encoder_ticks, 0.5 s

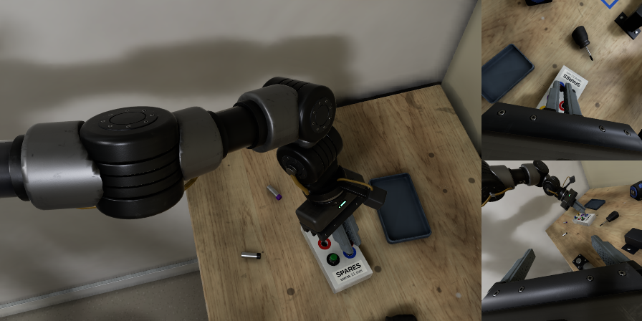R joints 35 49 -35 120 -45 5 -95, 493 -130 218, 28 91 -30, 85 -38 -35, 110. L joints 90 -14 125 49 67 -6 -8, 712 162 73, 25 -41 -88, -85 -52 0, 10. Torso joints 797. Camera 536 -90 855, 4 50 -87, 97 -21 -8
2446,2607,1654,3413,1532,2102,966,110,3073,1891,3471,2601,2808,1978,1952,10,797

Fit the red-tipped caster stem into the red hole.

2446,2607,1653,3412,1531,2103,966,110,3091,1859,3437,2758,2856,1912,1847,0,797
